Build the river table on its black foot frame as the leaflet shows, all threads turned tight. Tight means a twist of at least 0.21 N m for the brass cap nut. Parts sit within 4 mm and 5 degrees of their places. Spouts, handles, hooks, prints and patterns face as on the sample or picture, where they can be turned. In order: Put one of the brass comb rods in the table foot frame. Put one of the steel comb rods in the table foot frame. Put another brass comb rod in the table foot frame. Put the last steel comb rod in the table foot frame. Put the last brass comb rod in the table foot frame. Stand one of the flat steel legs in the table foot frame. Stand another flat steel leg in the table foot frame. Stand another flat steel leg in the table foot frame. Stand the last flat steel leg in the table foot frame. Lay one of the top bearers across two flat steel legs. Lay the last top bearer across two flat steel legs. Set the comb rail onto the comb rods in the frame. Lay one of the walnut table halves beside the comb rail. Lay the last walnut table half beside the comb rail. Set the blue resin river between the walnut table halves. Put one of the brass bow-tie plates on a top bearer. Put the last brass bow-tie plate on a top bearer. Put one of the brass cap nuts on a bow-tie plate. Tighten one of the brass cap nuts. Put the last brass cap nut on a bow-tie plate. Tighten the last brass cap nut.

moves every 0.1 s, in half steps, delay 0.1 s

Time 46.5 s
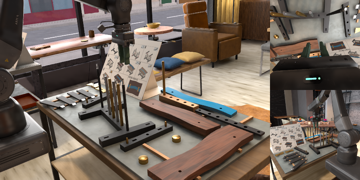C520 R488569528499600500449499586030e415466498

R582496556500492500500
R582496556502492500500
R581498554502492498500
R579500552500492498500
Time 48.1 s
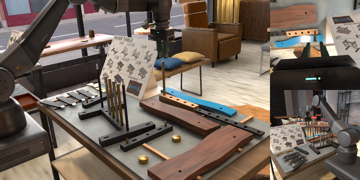C520 R525574554500600500439500580030e443495517

R498546498
R498548500
R498536500
R498522498
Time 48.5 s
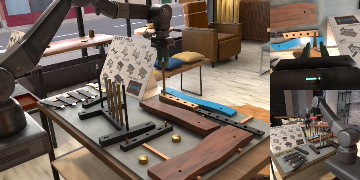C520 R525585554500600500439500580030e444497518

R498510498
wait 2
R498498500500500500470
hold
R498498498
hold
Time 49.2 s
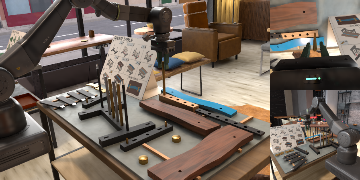C520 R525587554500600500439500580030e445498518

hold
hold
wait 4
R498482500
R498466498
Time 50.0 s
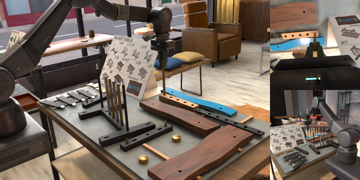C520 R525586554500600500439500580011e445498518

R491454495
R480450491
R458456480500502500500
R438470469500504500500
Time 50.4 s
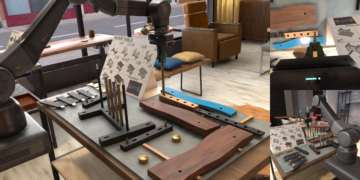C520 R522577552500600500440500580011e440490515

R421480460500506500500
R410484457500508500500
R408488456500508500500
R408492454500508500500
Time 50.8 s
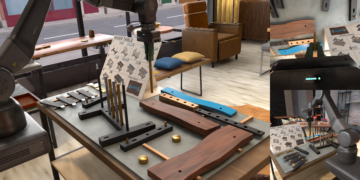C520 R507574545500600500443500582011e429479509

R408496454500508502500
R408496454500508502500
R408498456498508500500
R408500456498508500500
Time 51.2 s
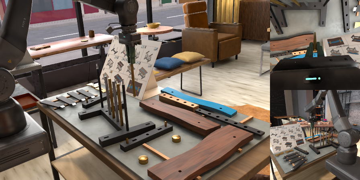C520 R487573535500600501448499586011e415467500

R410504455500508500500
R412506455500506500500
R425512463500504502500
R443516471500504502500
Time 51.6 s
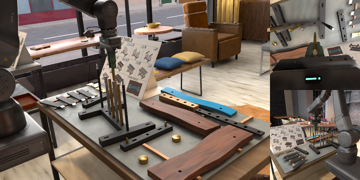C520 R465574524501600500453500589011e399459490

R463520482
R480518491
R493514497
R498508498
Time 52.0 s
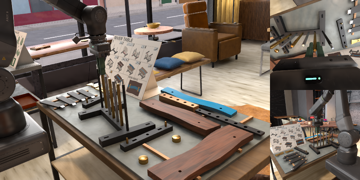C520 R458578521500600500455500589011e397458489

R500502500
R500500500
hold
hold
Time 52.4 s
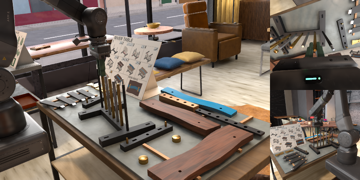C520 R459580521500600500455500589011e398459490

hold
R498502498
R497506496
R497508496
R498508498
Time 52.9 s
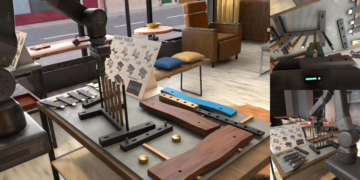C520 R458581521500600500455500589011e398459490

R500508500
R500508500
R498510500
R498510500
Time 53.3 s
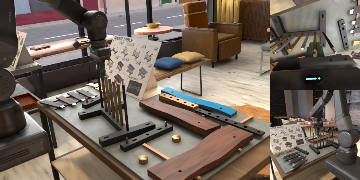C520 R458583521500600500455500589011e400460492

R500508498
R500508498
R498510500
R498508500
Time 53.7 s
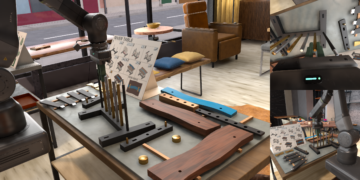C520 R458586521500600500455500589011e401460493

hold
hold
R500500498500500500510
hold
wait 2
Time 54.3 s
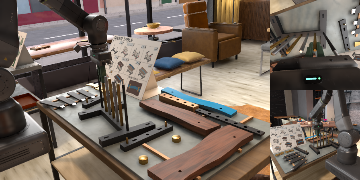C520 R459587521500600500455500589011e401461493

R498500500
R498500500
hold
hold
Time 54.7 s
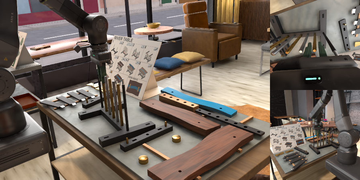C520 R458587521500600500455500589021e402461493

hold
R498482498
R500462498
R501440496
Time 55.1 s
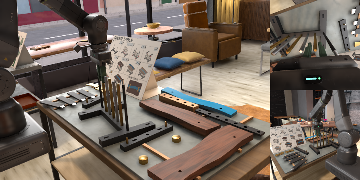C520 R458585521500600500455500589021e401460493

R503424493500500500525
R506414489
R508414487
R504432489500502502500
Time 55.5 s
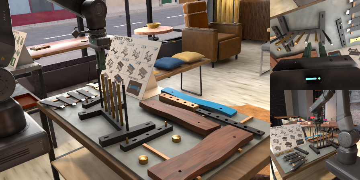C520 R460567519500600500455500589044e391456483

R497454496503504504500
R483484509503506504500
R467510519503510506500
R448530530506516511500
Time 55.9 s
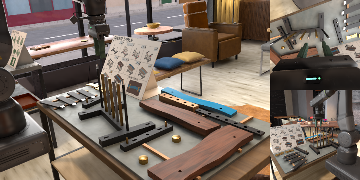C520 R458560520497600502458497591046e388456481

R435540537508524515500
R426550542509530521500
R420554545510534525500
R420556547510536527500
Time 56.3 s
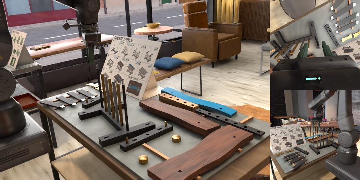C520 R443570528486599509478487597046e389456484

R420556547509538529500
R420558547507536529500
R420558547507536529500
R420558547505536532500
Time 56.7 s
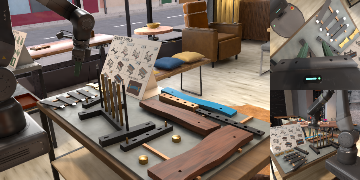C520 R428581538471594519505481598046e392458490

R420556545503534534500
R422558545501532534500
R424558544499532535500
R426560544499530535500
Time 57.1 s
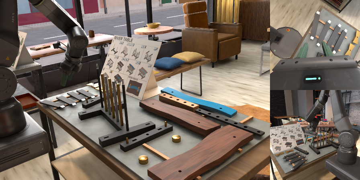C520 R408595549454583532538486592046e401464506

R426560544499526533500
R433560539498520527500
R442558533499514518500
R459550523500508510500
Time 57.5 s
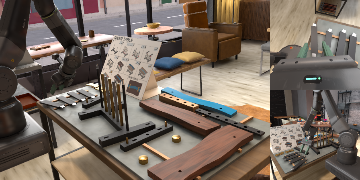C520 R393609558444573539555498583046e409476524

R474538514501504504500
R487526506
R496518501
R500508498
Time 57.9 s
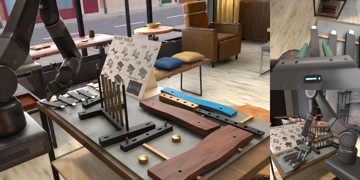C520 R388616561443571541558500582046e410481530

hold
hold
hold
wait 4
R499514496
